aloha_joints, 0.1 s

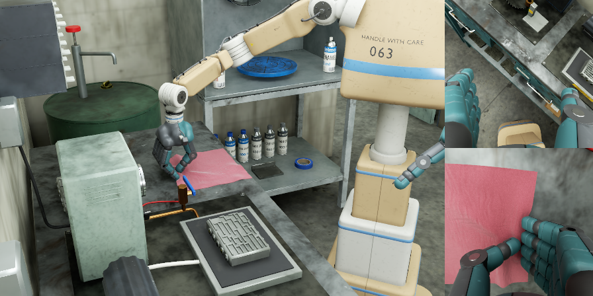R joints -5 61 77 62 -78 31, 338 -657 24, 2 -1 -100, 72 -69 2, 0, tips 0 -11 174, 43 15 181, 14 15 181, -14 15 181, -43 15 181. L joints 27 11 114 20 -103 108, 594 176 248, 53 -21 -82, -6 -98 21, 156, tips 0 97 180, 43 -93 183, 14 -93 183, -14 -93 183, -43 -93 183. Torso joints 677. Camera 1656 127 837, -82 -38 -44, -41 91 -2
[0.467, 0.184, 1.984, 0.353, -1.804, 1.880, 1.00, 0.000, 0.097, 0.180, 0.043, -0.093, 0.183, 0.014, -0.093, 0.183, -0.014, -0.093, 0.183, -0.043, -0.093, 0.183, -0.094, 1.071, 1.351, 1.088, -1.354, 0.546, 0.00, 0.000, -0.011, 0.174, 0.043, 0.015, 0.181, 0.014, 0.015, 0.181, -0.014, 0.015, 0.181, -0.043, 0.015, 0.181, 0.677]

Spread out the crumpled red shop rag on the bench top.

[0.469, 0.183, 1.983, 0.351, -1.805, 1.880, 1.00, 0.000, 0.097, 0.180, 0.043, -0.093, 0.183, 0.014, -0.093, 0.183, -0.014, -0.093, 0.183, -0.043, -0.093, 0.183, -0.097, 1.063, 1.345, 1.089, -1.351, 0.541, 0.00, 0.000, -0.005, 0.173, 0.043, 0.011, 0.180, 0.014, 0.011, 0.180, -0.014, 0.011, 0.180, -0.043, 0.011, 0.180, 0.677]
